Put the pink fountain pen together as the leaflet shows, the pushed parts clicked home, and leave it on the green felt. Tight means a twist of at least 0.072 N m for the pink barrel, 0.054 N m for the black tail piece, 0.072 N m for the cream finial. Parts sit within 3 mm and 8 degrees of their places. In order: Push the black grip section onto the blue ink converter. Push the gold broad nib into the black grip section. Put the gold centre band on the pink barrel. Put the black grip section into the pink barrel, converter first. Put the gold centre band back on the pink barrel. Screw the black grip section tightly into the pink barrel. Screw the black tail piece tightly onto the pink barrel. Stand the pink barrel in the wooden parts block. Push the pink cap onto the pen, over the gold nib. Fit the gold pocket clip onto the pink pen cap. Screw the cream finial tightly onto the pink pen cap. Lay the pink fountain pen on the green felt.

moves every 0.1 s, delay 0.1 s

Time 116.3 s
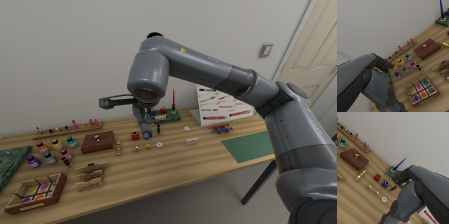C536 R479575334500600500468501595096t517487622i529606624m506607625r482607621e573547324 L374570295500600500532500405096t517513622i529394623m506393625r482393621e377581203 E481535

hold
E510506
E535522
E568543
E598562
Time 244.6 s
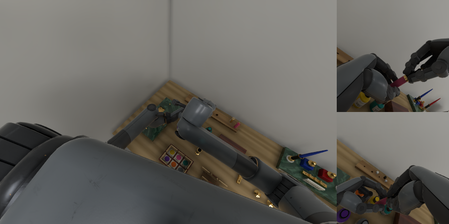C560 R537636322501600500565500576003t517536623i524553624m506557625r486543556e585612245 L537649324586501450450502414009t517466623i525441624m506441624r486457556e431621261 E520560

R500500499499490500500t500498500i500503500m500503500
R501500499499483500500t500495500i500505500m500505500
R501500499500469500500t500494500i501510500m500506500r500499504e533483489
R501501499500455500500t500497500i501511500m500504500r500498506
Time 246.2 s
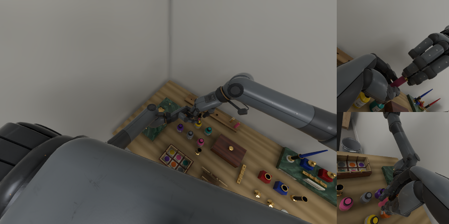C560 R538637321501600500401501486019t517529624i525564625m506565625r487540566e614571260 L537649324586501450450502414009t517466623i525441624m506441624r486457556e430621261 E520560

R499499500499472500500
R500499500500487500500
hold
hold
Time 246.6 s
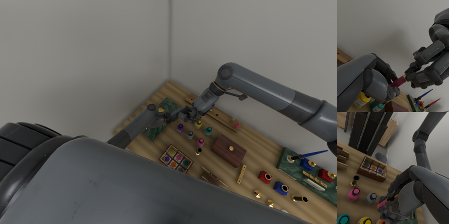C560 R538636321500600500416500446019t517529624i525564625m506565625r487540566e607572268 L537649324586501450450502414009t517466623i525441624m506441624r486457556e431621260 E520560

hold
Rt500507500i499494500m500495500
hold
Rt500507500i499493500m500494500
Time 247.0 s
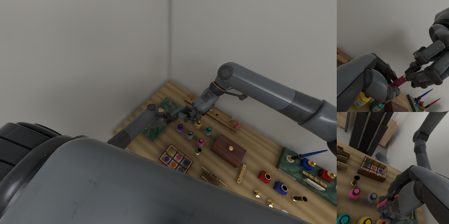C560 R538636321500600500416500446017t517530624i525563625m506564625r487540566e607572268 L537649324586501450450502414009t517466623i525441624m506441624r486457556e430621261 E520560

R500500499500501500500t500503499i499493499m500494499
Rt500501499i499493499m500494499
R500500500500502500500m500495500
R500500500500505500500t501509498i500498499m500499499
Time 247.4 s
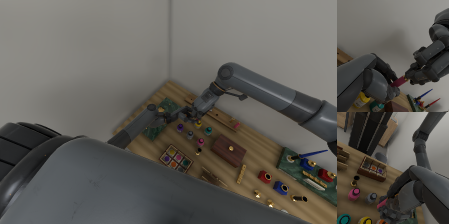C560 R538636321501600500415500447005t516534624i524554625m506557625r487540566e607572268 L537649324586501450450502414009t517466623i525441624m506441624r486457556e431621261 E520560

R500500500500510500500t502515496i500497498m500498498r500500497
R500500500500519500500t502520493i500495497m500495496
R500500500500528500500t502517494m500493496r500500497
R500500499500538500500t502513495i500495498r500500497
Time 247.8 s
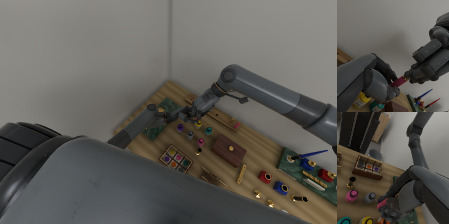C560 R538636321501600500408501462001t517538623i524553624m506558625r487540564e610572265 L537649324586501450450502414009t517466623i525441624m506441624r486457556e431621261 E520560

R500500499501546500500t502513496m500490496r500500497
R500501500501549500500
R500501500501549500500r500500497
R499501499501548500500
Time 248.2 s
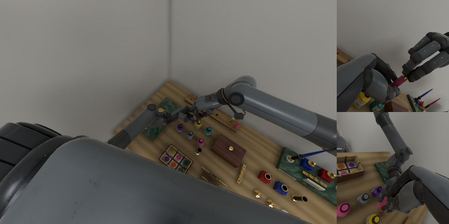C560 R537637321501600499403502525000t517539623i524552623m506559625r487540561e617572252 L537649324586501450450502414009t517466623i525440624m506441624r486457556e431621261 E520560

R499501500501549500500
R499501500501549500500m500489495r500501498
R499501500501550500500
R499502501501551500500
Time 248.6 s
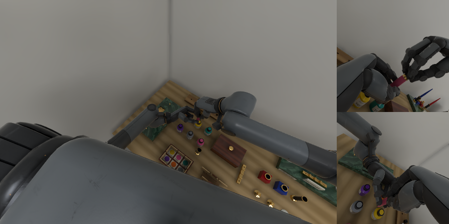C560 R537636321501600499445501583000t517538623i524552623m506559625r487540559e617583241 L537649324586501450450502414009t517466623i525440624m506441624r486457556e430621261 E520560

R500502501501552499500r500501499
R500502501500552499500
R500501501500551499500e455534517
R500501500500544499500
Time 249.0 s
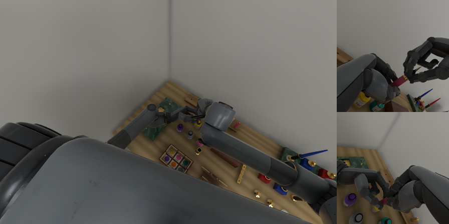C560 R537636322499600500519500598000t516538623i524551623m506559625r487542557e602602241 L537649324586502450450502414009t517466623i525440625m506441624r486457556e430621261 E520560

R500501500500535499500
R500501499499521498500
R500501499
hold
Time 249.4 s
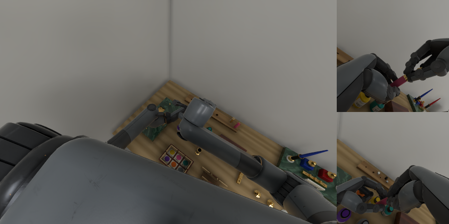C560 R537636322500600500565500576000t516538623i524551623m506559625r487542557e588610246 L537649324586501450450502414009t517466623i525440624m506441624r486457556e431621261 E520560

R501501499500500500500
hold
R500501500t502512496i500498500m500490496r500501499
Rt501505499i500499500m500496499
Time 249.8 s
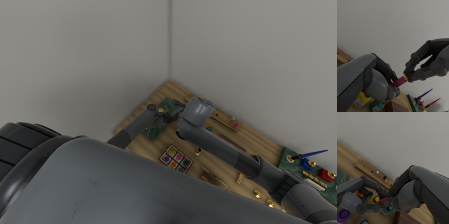C560 R537636322501600500566499575000t516538623i524551623m506559625r487542557e587611247 L537649324586502450450502414009t517466623i525440624m506441624r486457556e430621261 E520560

R500501500499498500500t500499500i500501500m500501500r500499500
R500501499499497500500t500499500r500499501
R500501499500496500500t500499500i500503500m500502500
R500501499500490500500t500498499i500503500m500502499
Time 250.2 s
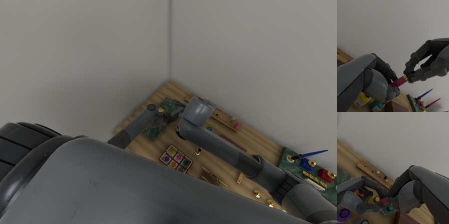C560 R537636322501600500564500577003t516536624i524551623m506560625r487542557e587610247 L537649324586501450450502414009t517466623i525440624m506441624r486457556e431621261 E520560

R501501499500482500500t500495500i501507501m500505500e521489494
R501501499499469500500t500493500i501511502m500506500r500499504
R501501498499455500500i501513502m500504500r500498506
R502500498500447500500i501512501m500500499r500498506e547464483
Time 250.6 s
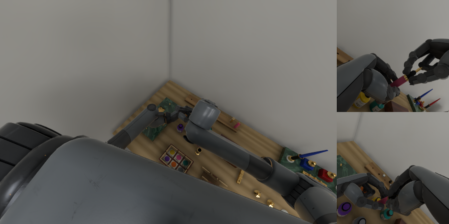C560 R537637322501600499540500592012t516532624i524557623m506564625r487542558e596606244 L537649324586501450450502414009t517466623i525440624m506441624r486457556e431621261 E520560

R501499498500446501500i500504501r500500506
R501498499499446501500i500499500
R500498500500446501500m500499500 Lt502482494m500508496
R500498501500449501500r500500501
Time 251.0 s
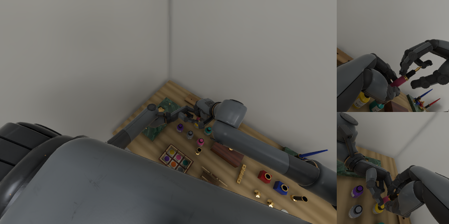C560 R537637321502600499462502593020t516529624i525567625m506565624r487540565e613589240 L537649324586501450450502414009t517466623i525440624m506441624r486457556e430621261 E520560

R501498501500451501500
R501498501499453501500
R501498501499454501500
R500497501500452501500
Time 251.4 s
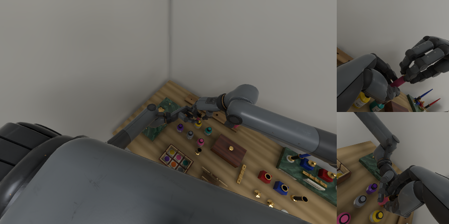C560 R538637320502600499410502543019t516529624i525564625m506564624r487540566e619571249 L537649324586501450450502414009t517466623i525441624m506441624r486457556e430621261 E520560

R498497500499449501500
R497498500499450500500
R498498500499458501500
R499499500499469500500
